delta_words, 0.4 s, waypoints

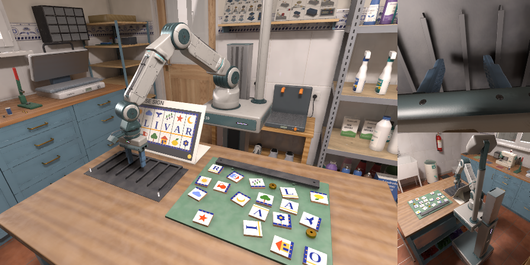R -274 487 756, 0 100 -1, -89 0 45, 58. Base. Camera 531, -1 43 90, 100 3 0

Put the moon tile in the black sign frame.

R right 67 up 30 near 34 cw 3 B500500500
